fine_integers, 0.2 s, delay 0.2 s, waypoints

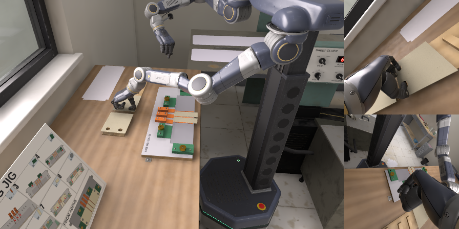R 391 -300 997, 0 0 -100, -50 87 0, 0, tips 21 44 81, 18 48 125, 6 44 75, -9 40 67, -23 39 60. L 638 -83 831, -1 1 -100, -95 30 2, 25, tips 16 -19 106, 16 -75 107, 6 -44 74, -10 -41 66, -21 -39 60. Base. Camera 589 978 1578, -14 -79 -60, -99 17 1
39050,-30025,99732,-8109,30309,41,0,2083,4432,8050,1754,4778,12456,588,4362,7477,-948,3972,6663,-2263,3905,5955,63753,-8274,83053,18480,-25319,-237,2537,1595,-1903,10614,1648,-7528,10726,612,-4351,7422,-952,-4051,6642,-2148,-3885,5981,0,0,0

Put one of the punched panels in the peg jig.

39063,-29975,99776,-8109,30315,33,0,2135,4477,8046,1708,4788,12483,581,4345,7507,-950,3972,6653,-2261,3906,5947,63759,-8245,82959,18492,-25315,-242,1957,1698,-2311,10611,1648,-7028,10726,632,-4350,7484,-955,-4054,6656,-2135,-3890,5976,-6,-2,-8
